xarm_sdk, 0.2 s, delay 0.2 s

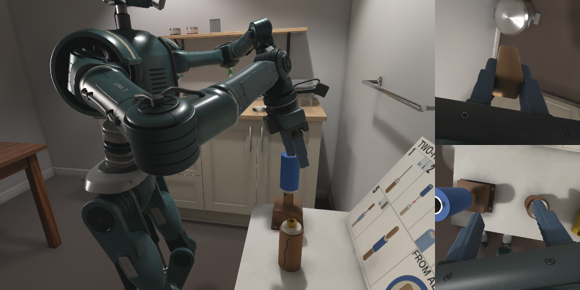R 475 -185 1056, 30 7 -95, 23 -97 0, 62. L 472 163 1149, 32 -5 -95, -93 18 -32, 27. Base. Camera 365 -767 1291, -11 94 -34, 99 10 -4
right.set_servo_cartesian([475.5, -185.3, 1055.9, -179.9, -18.0, 13.4])
right.set_gripper_position(478)
left.set_servo_cartesian([472.4, 162.7, 1149.2, -161.1, 0.5, -101.0])
left.set_gripper_position(209)
base.move(0.0, 0.0, 0.0)

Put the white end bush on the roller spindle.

right.set_servo_cartesian([470.0, -241.6, 985.4, -179.8, -19.3, -1.1])
left.set_servo_cartesian([472.6, 163.1, 1149.2, -161.1, 0.6, -100.9])
left.set_gripper_position(133)
base.move(-0.1, 0.2, 0.0)
